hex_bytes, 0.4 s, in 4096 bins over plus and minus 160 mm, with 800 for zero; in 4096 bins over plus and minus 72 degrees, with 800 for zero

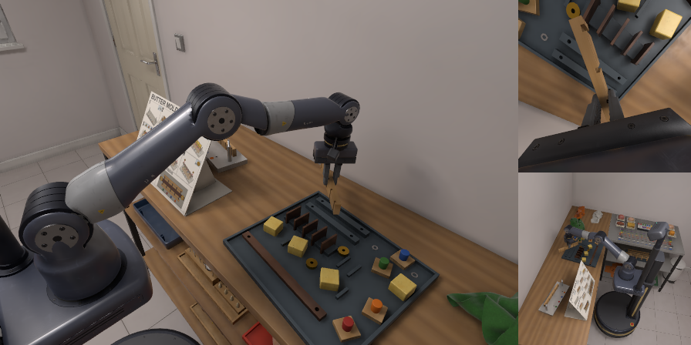R 208 518 708, 0 100 0, -100 0 2, 16. Base. Camera 649, 0 57 82, 100 0 0

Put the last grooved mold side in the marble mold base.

6C09FD7528037FEB1BEBC800800800
